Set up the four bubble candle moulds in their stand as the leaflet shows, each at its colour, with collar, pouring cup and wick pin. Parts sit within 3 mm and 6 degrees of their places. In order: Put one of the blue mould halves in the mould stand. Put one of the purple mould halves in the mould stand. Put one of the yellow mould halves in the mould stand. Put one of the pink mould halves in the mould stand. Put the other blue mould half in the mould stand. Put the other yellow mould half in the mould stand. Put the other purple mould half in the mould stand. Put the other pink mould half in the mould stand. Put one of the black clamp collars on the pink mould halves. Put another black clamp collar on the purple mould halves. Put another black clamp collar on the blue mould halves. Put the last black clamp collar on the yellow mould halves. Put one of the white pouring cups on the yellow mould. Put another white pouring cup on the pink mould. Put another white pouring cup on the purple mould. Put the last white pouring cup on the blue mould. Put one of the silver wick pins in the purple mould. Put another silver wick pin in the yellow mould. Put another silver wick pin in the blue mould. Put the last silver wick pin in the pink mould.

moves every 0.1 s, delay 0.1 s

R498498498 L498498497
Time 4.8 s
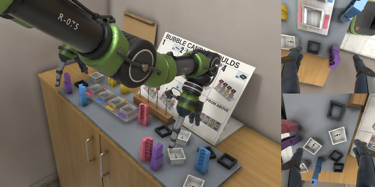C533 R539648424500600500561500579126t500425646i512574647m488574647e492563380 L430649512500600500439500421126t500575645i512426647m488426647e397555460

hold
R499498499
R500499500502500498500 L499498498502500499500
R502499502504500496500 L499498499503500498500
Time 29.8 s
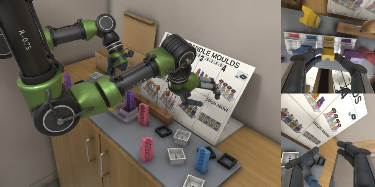C533 R556623437575561525566427482046t500468646i512531647m488531647e452594378 L482643485500600502571501429026t500522645i512479646m488479646e391587460

L498500500
hold
Lt500491498i500507498m500507498
hold
Lt500496499i500504499m500503499
L499499500t500500499i500501500m500501500
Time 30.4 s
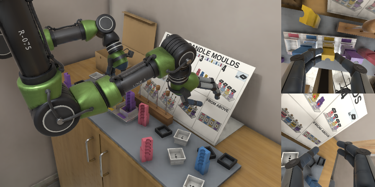C533 R556623437575561525566427482046t500468646i512531647m488531647e452594378 L482643485500600502571501429026t500522645i512479646m488479646e391587460

Lt500501500i500498500m500498500
Lt500502500i500497500m500497500
L499496500t500503500i500496500m500496500
L498491499t500504500i500496500m500496500
L500482497
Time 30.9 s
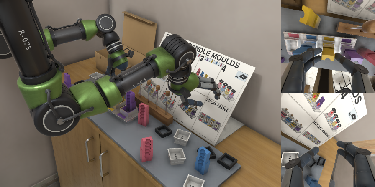C533 R556623437575561525566427482046t500468646i512531647m488531647e452594378 L482643486500600502571501429033t500525645i512476647m488476646e391587460

L503473494500499500500i500498500m500498500
L513471485500497500500t500501500
L524478472499494500500i500499500m500499500
L536488458499491500500t500501500
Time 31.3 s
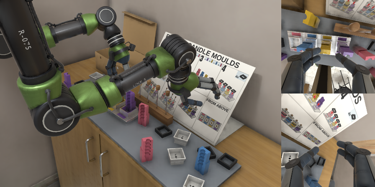C533 R556623437575561525566427482046t500468646i512531647m488531647e452594378 L484635483500600502572501431038t500528645i512473647m488473647e391586459

L545494448498489500500
L548501445498489500500
L544509449499490499500
L534513460499492499500
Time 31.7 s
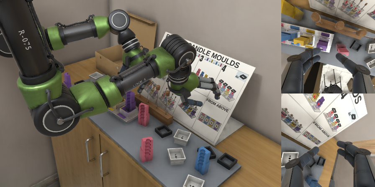C533 R556623437575561525566427482046t500468646i512531647m488531647e452594378 L499633466499600500580501440039t500529645i512473647m488473647e400583456

L521511473
R498498500 L510506486499497499500
hold
hold
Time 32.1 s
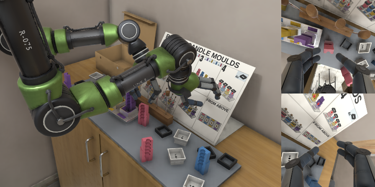C533 R556623437575561525566427482046t500468646i512531647m488531647e452594378 L506637456500600500583500445039t500529645i512473647m488473647e406580452

hold
hold
L499501500
L499504500501500499500
L499509500
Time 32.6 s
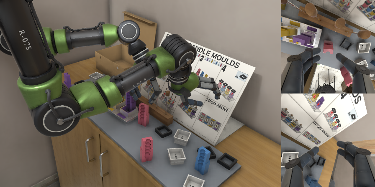C533 R556623437575561525566427482046t500468646i512531647m488531647e452594378 L507637456500600499584500445039t500529645i512473647m488473647e406580452

L498514500
L498518500
L499519500
L499515500
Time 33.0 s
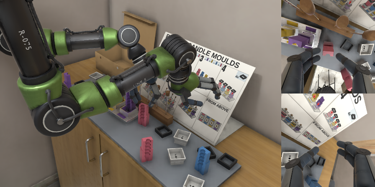C533 R556623437575561525566427482046t500468646i512531647m488531647e452594378 L507641456501600500584500445039t500529645i512473647m488473647e406580452

L499509500
L498504500
hold
hold
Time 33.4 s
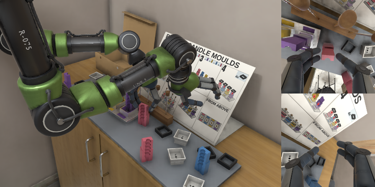C533 R556623437575561525566427482046t500468646i512531647m488531647e452594378 L507646456501600500584500445039t500529645i512473647m488473647e407580452

hold
R498499499500497501500 Lt500496500i500504500m500504500
R498500496499493502500 Li500505500m500505500
R499502489498483504500 Lt500496500i500505500m500505500
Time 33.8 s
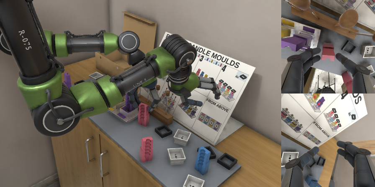C533 R556623436574562526567428483046t500468646i512531647m488531647e452594378 L507646457501600500584500445036t500527645i512474647m488474647e407580452

R499505481495472506500 Lt500496500i500504500m500504500
R498507473491459505500 Lt500497499i500503499m500503499
R497509468487450501500 Lt500488496i500509497m500510497
R496510466481445496500 Lt500480492i500515494m500516494
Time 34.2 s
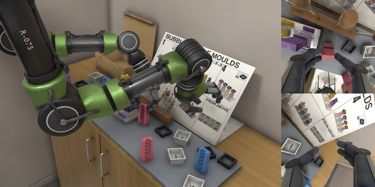C533 R556625430558568545571431512046t500468646i512531647m488531647e456593378 L507646457501600500584500445029t500524645i512478646m488478646e407580452

R495510467476444491500 Lt500480492i500515495
R495509469471444490500 L498493500t500483493i500512496m500517494
R495509471467444491500 L496486500t500486495i500503500m500520494
R496509472464445495500 L488479498500501500500t500493499i500496503m500513497
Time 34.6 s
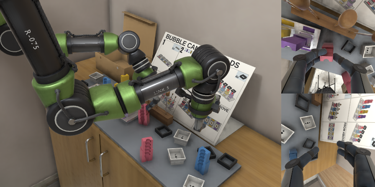C533 R554629420531579554538438569046t500468646i512531647m488531647e461592378 L507645456501600500584500445019t500518643i512488643m488476646e406580452

R496509473462446500500 L477476497t500495499i500494503m500511497
R496509471462447503500 L459480496500502500500t500496500i500494502m500511497
R496509470463448504500 L442486496500503500500t500497499m500510497
R495509471469452501500 L427491500500504501500t500498500
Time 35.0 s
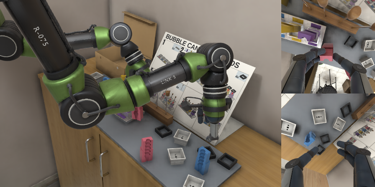C533 R552634409503596527484474595046t500468646i512531647m488531647e467590381 L498638456501600500583499444022t500519644i512484645m488476647e400584451

R494508475477458497500 L419492505500505501500
R494506482486470495500 L417491516499505501500m500510497
R496503490493481495500 L421490528499506501500t500496499i500500501m500512497
R498501496497491497500 L432490544500506501500m500511498
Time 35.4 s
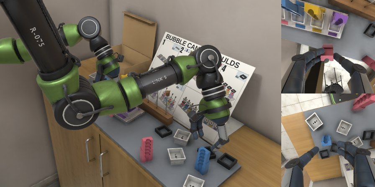C533 R551636401498600501443498582046t500468646i512531647m488531647e463591381 L472635459501600500580499439024t500521645i512483646m488477646e377592449

L445491558500507501500m500509498
L462491571500507501500t500497499i500499500m500507498
L476491579500506501500t500498499i500497500m500506498
L491491582500505501500t500499500m500505499
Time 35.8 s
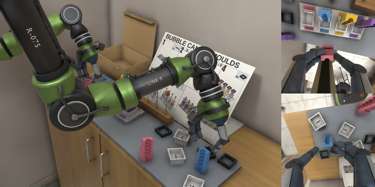C533 R550637400499600500438500579046t500468646i512531647m488531647e461592381 L455632479501600500575499433024t500521645i512483646m488477647e367594449

L499494579500505501500t500499500i500497501
L504501567500504501500t500497499i500499500m500507498
L505509551501503501500t500495499i500501500m500508498
L504514531
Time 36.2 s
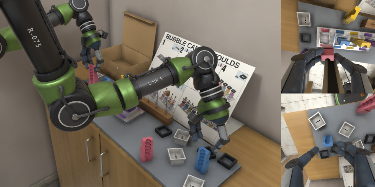C533 R551637400499600500438500579046t500468646i512531647m488531647e461592381 L456631504500600499571499430026t500522645i512480647m488478647e377591461

L502514515t500496499
L500509505m500506498
Lt500497499i500499500
R499499499 Lm500505498
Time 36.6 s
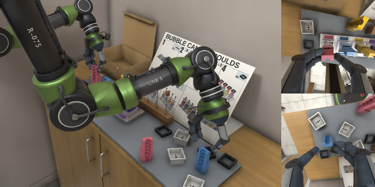C533 R551637400499600500438500579046t500468646i512531647m488531647e461592381 L457636510499600500570500429025t500522645i512481646m488478647e380589465

Lt500498499m500505499
Lt500497499m500506498
Lt500495499i500502500m500507498
R499500499t500503499i500498499m500498499 L499500499501502499500t500494499m500508498
R499502499t500508498i500495499m500495499 L500500499502505498500t500493498i500503499m500509498
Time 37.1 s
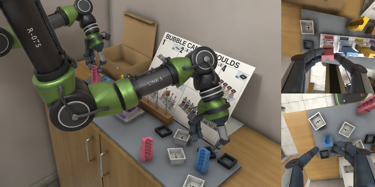C533 R551637400499600500438500579046t500468646i512531647m488531647e461592381 L457636510499600500570500429026t500522645i512480646m488478646e380589465

R499506499501500499500t500503499i500498500m500498500 L500502499503508497500t500494498m500507498
R499512499t500507498i500495499m500495499 L501504499504509497500t500496499i500501500
R499517499t500497501i500501501m500501501 L500508499504508498500t500497500i500498501m500506499
R499519500 L500510500t500498500
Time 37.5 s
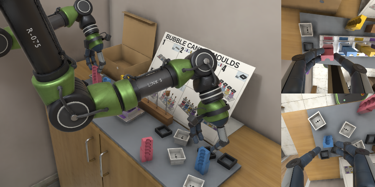C533 R551639400500600500439500579038t500473644i512527646m488528646e460592380 L457637510502600503565501424024t500521645i512482646m488478647e380589465

R498517500 L499512500501502499500m500505499
R498513500 L499512500t500498499m500504499
L499511500t500499499
R499503499 L499508500i500499500m500503499
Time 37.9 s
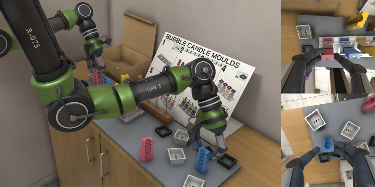C533 R551645400500600500438500579041t500470645i512528647m488529647e460592380 L458641510503600505562502421026t500522646i512481647m488478647e380589464

L498505499t500499500
hold
R499499500 Lt500497499i500502499m500505499
L499500500t500496499
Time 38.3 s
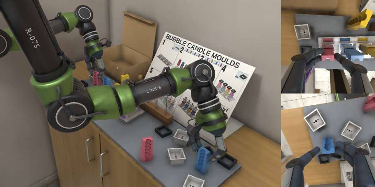C533 R551646400500600500438500579041t500470646i512528647m488529647e460592380 L457643510504600505562501421027t500523646i512480647m488478647e380589464

hold
hold
Rt500505500i500494500m500494500 Lt500498500m500502500
L499499500t500501500i500499500m500500501
Rt500505500 Lt500502500i500498500m500498500
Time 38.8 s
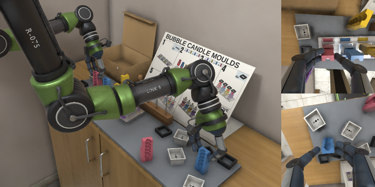C533 R551646400500600500438500579037t500472646i512526647m488527647e460592380 L458643510504600505562501421026t500523645i512482646m488478647e380589464

Rt500505500i500496500m500495500 L499498500t500503500i500496501m500497500
Rt500507498i500494498m500494498 L499494499t500504500i500495500m500496499
Rt500513496i500489497m500489497 L499488499t500508500i500490500m500492499
Rt500515495i500487496m500488496 L497478499500504500500t500506500i500491500
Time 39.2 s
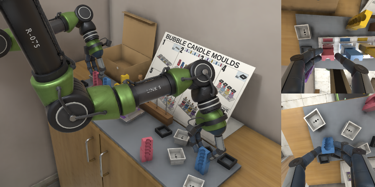C533 R551646400500600500438500579027t500477645i512522647m488521647e460592380 L458642510504600505562501422033t500526646i512478646m488475647e380589464

R499498499t500512496i500489497m500490497 L495472499500509500500i500493500
R498494499 L490475500502519499500m500498500
R497487500t500510497i500490497m500492498 L485484499507529497500i500498500
R491475503500504499500t500509497i500491497m500493498 L479494498518537492500
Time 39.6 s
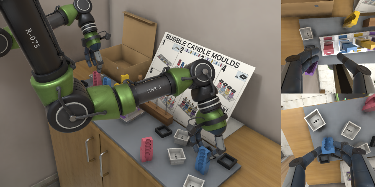C533 R551645400500600500439500579025t500478645i512521646m488520646e460592380 L456634510505600506551502414045t500532646i512470646m488469646e380589465

R482465508501509497500 L476499496528541488500
R466465515503516493500t500508498i500492498 L474501495537542489500
R450472523507520488500m500494498 L476500494542543492500
R437485531514523484500 L478500495543545498500
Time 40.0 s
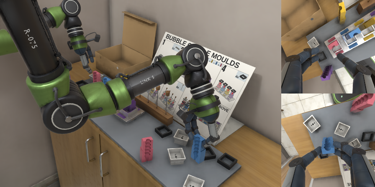C533 R544635404506600502448501586026t500478645i512521647m488520646e457593380 L449633510526592531509529405045t500532646i512469646m488469646e371593456

R431494536521524481500 L481500497542547505500
R431500539529528484500 L483500498539548513500
R435502540535532490500t500508498 L485500499537549519500
R443502538538538499500 L486500499534550525500
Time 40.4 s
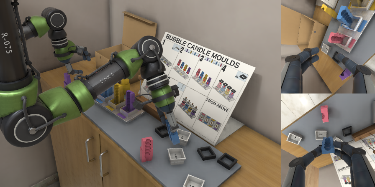C533 R523632417530593521475487596026t500477645i512521647m488520646e438595370 L443633510545573551461568438046t500532646i512469646m488469646e357595444

R450502535539542507500i500493498m500495499 L487500499530549530500
R457502533538547514500 L486500499526548535500
R461502532535550521500 L485500499522546539500
R464501532531552527500t500507498 L484499499517544542500
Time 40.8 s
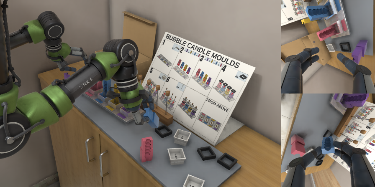C533 R507633430542581542523446581026t500477645i512521647m488520647e429593360 L439633510550572548419558498046t500532646i512469646m488469646e351594441

R465500532526552531500 L482498499512542544500
R466500535520551535500t500506498 L478498500507542541500
R465500539514550538500i500494498m500496498 L474501500503543535500
R463500545506547540500 L474508500501543523500
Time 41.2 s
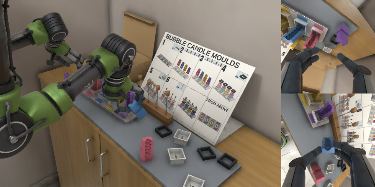C533 R496633442540582541578446532026t500477645i512521647m488520647e430593360 L432633510534586538414513549046t500532646i512469646m488469646e352595442

R461500551500543540500t500507498m500496499 L477515500501540512500
R458499558493539537500t500509498i500492498m500495499 L483514499501530504500
R457499564487536533500t500510497i500491497m500493498 L490510499502518500500
R457499570484535526500 L495504499502509499500
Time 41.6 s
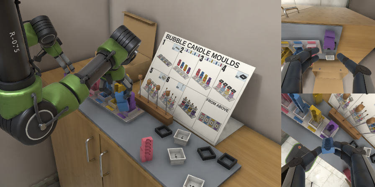C533 R483634459518595525598485486026t500478645i512521647m488520646e440595371 L425637510534591524441500581046t500532646i512469646m488469646e345594437

R459500572484535520500t500509497
R462500570487535513500m500494499
R467500563491535508500
R475499548495529504500
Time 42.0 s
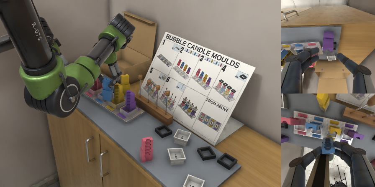C533 R470634482502600503586500449026t500478645i512521646m488520646e449592391 L425638510535591523445500584046t500532646i512469646m488469646e343593435

R483499533498521502500t500507498i500492498
R491502518500512501500m500495498
R497504508
R499505502501502500500t500506498i500493498
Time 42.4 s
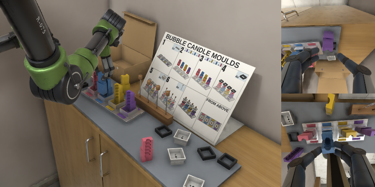C533 R465635493500600499572500430026t500478645i512521647m488520647e450590400 L425638510536590524445500584046t500532646i512469646m488469646e342593435

hold
R500500499t500507498i500492498
R500499499501500500500t500508498i500491498
Rt500506498i500493498m500496499
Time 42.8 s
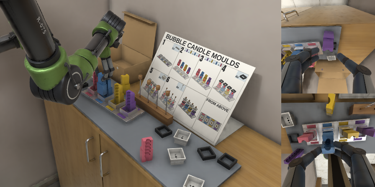C533 R465636494500600500571500429026t500477645i512521647m488520646e450590400 L425638510536590523445500584046t500532646i512469646m488469646e342593435

hold
Rt500506499m500497499
Ri500494498
R501500498 L501500498
hold
